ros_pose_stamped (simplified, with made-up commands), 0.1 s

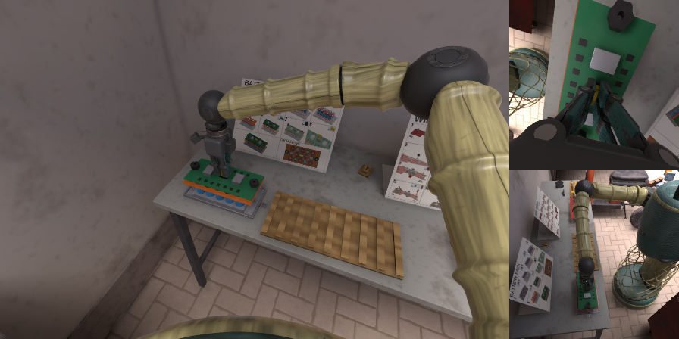R 674 244 121, 0 -1 -100, 99 -17 0, 8. Base. Camera 132 18 667, 71 15 -69, 21 -98 0
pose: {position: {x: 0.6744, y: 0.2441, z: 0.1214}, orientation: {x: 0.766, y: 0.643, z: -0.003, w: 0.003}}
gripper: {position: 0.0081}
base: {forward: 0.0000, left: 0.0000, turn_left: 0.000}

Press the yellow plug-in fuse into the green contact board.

pose: {position: {x: 0.6736, y: 0.2438, z: 0.1212}, orientation: {x: 0.766, y: 0.643, z: -0.003, w: 0.003}}
gripper: {position: 0.0293}
